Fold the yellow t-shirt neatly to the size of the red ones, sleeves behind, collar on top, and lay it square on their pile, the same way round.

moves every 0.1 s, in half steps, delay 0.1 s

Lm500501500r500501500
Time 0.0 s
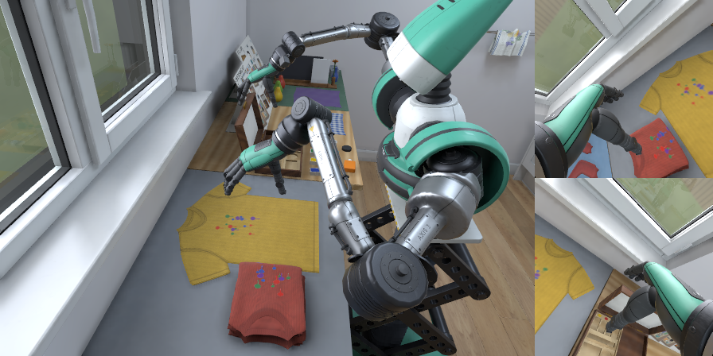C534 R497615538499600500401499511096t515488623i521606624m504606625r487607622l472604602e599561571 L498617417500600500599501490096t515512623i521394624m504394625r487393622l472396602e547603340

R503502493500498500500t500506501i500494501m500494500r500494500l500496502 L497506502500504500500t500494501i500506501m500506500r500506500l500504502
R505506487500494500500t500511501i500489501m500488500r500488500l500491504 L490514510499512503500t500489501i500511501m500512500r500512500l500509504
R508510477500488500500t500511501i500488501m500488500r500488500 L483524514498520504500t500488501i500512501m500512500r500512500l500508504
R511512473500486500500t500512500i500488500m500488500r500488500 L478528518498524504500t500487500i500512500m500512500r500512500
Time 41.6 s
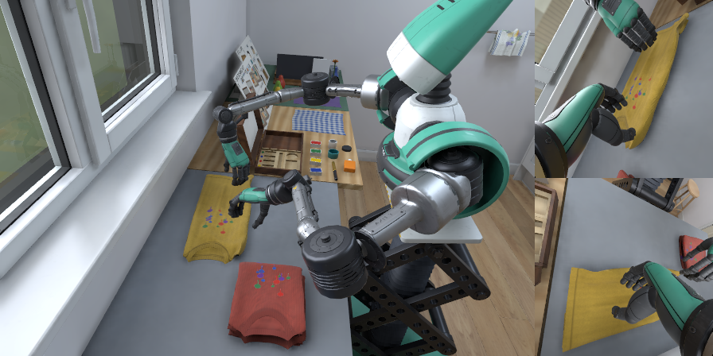C534 R476672513472595517571532437048t515515624i521578626m504578625r487579621l472581609e544604543 L492672456472596494572517433047t515484624i521422626m504422625r487421621l472419609e533611359

R467498467485530503500 L498498536499536488500e485472513
R468500468485530503500 L497498534498534490500
R470500470484528501500 L498500536498534490500
R471504472484528501500 L498502536499532491500
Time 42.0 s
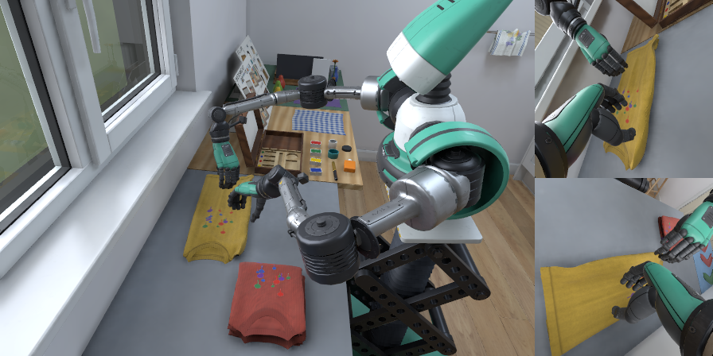C534 R469672506474596513555525421048t515515624i521578626m504578625r487579621l472581609e542606538 L492672463478598498554510416047t515484624i521422626m504422625r487421621l472419609e529606363

R471504472487528502500 L498504536499528491500
R472508473487526502500 L497508534499526491500
R472510473488524504500 L497510534499526491500
R474514477488524504500 L496512532498524494500
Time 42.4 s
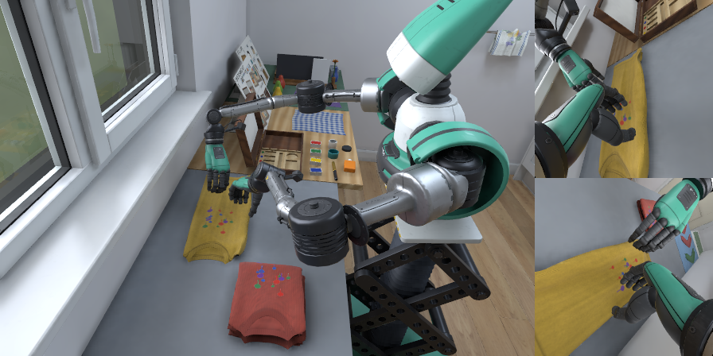C534 R463673500476597508539517410048t515515624i521578626m504578625r487579621l472581609e540609534 L491673471485599500536506407047t515484624i521422626m504422625r487421621l472419609e526603370

R476514475488524501500 L496512532498522494500
R478516479488522501500 L497516531498520494500e489498537
R477516477490520502500 L496516529501520494500e490502538
R479518480490520502500 L498516528499518496500
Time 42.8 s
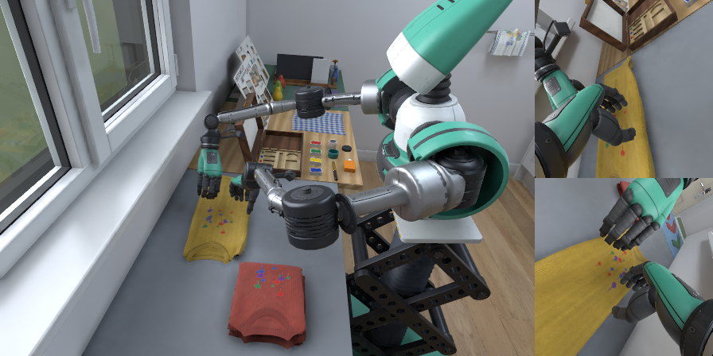C534 R458676495476597504523510403048t515515624i521578626m504578625r487579621l472581609e539611529 L490676477489599501522503402047t515484624i521422626m504422625r487421621l472419609e523602378

R482520481490520502500 L497518527499518496500
R484518484491520501500 L495518525499518496500
R484518484491518501500 L494518523499516496500
R485516486491516501500 L498518521499514496500
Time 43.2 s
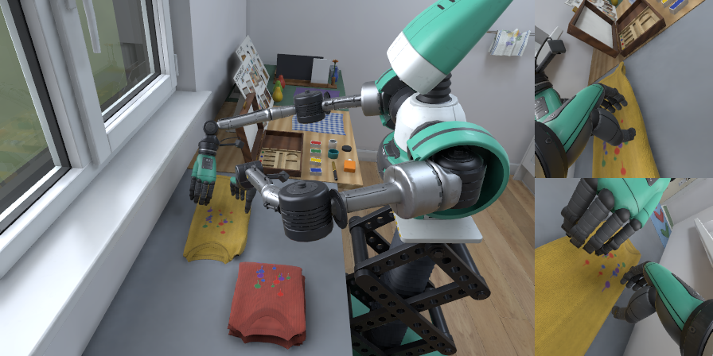C534 R454680492476597501509503400048t515515624i521578626m504578625r487579621l472581609e539614526 L489680483493600502509502400047t515484624i521422626m504422625r487421621l472419609e523607385

R486516487491514501500 L498516521499514496500
R490514490494512502500 L498514518498514497500
R492512491494512502500 L499510516499512498500
R494506495 L498506508
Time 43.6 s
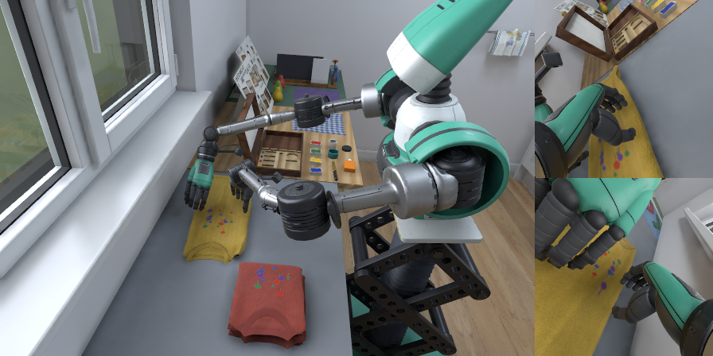C534 R451683489475597498500498400048t515515624i521578626m504578625r487579621l472581609e539617524 L489683487496600501499501400047t515484624i521422626m504422625r487421621l472419609e523611391

L499502503
L500500500500500500500
hold
hold
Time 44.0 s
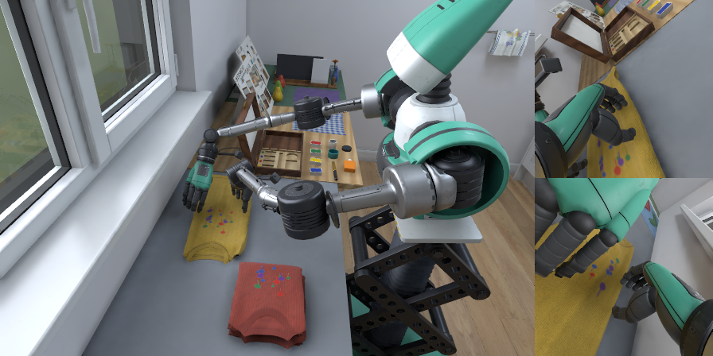C534 R450684489474597497498496400048t515515624i521578626m504578625r487579621l472581609e539617523 L489684488496600501497501400047t515484624i521422626m504422625r487421621l472419609e523612391

R501500502
R501506502 L502506499
R501514502 L502512499
R502518499 L502518499
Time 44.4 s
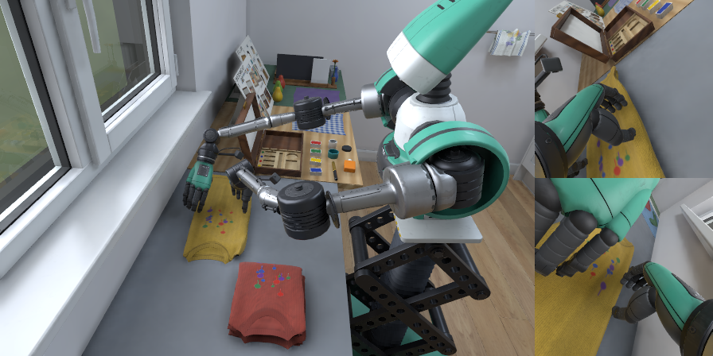C534 R450685489474597497498496400048t515515624i521578626m504578625r487579621l472581609e539617522 L489685487496600501497501400047t515484624i521422626m504422625r487421621l472419609e523612392

R500516500 L500516500502500499500
R500516500 L500516500
R501516502 L502516499
R501516502 L501516497
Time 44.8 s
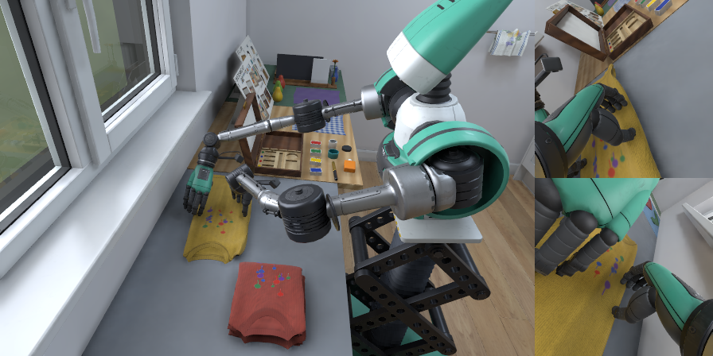C534 R450689489474597497498496400048t515515624i521578626m504578625r487579621l472581609e539618519 L489689487497600502497502400047t515484624i521422626m504422625r487421621l472419609e524615392

R501514502 L499516498
R501512502 L500514500
L500512500
R501510502
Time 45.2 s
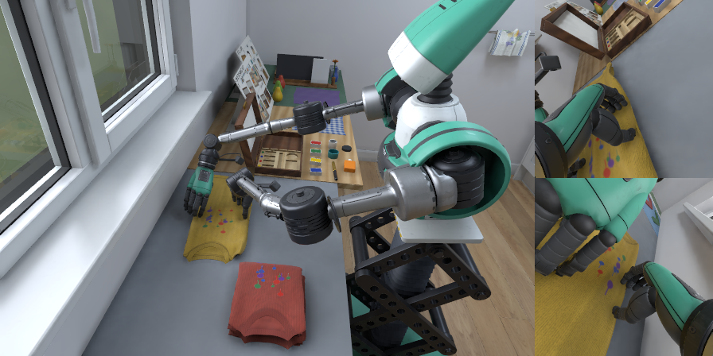C534 R451690489474596497497496400048t514515624i521578626m504578625r487579621l472581609e538618516 L489691487497600502498502400048t514485624i521422626m504422625r487422621l472419609e525616393

R499508503500500500500
Lm500499501
hold
R501508502t501499501 L499508498t501500501i499500500
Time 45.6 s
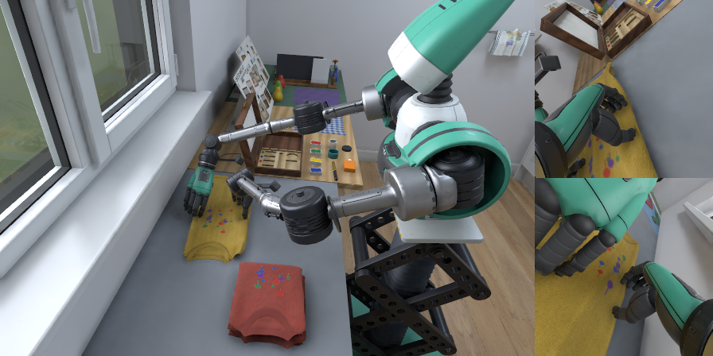C534 R450690489474596497497496400048t514516624i521578626m504578625r487579621l472581609e539618517 L489691487496600502497502400048t514485624i521422626m504422625r487422621l472419609e525616393

Rt502499501i500500499m500501500
hold
L499508498m500498500
hold
Rt502499500 Lt502500500
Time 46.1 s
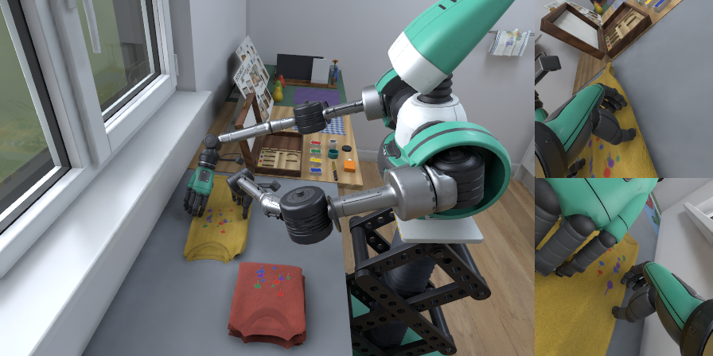C534 R450690489473596498497497400048t515515625i521578625m504579625r487579621l472581609e539619518 L489691487496600502497502400048t515485625i520422625m504422625r487421621l472419609e525616393

hold
Ri501500501 Li501500500
R502506503t502499500
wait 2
Lt501500500
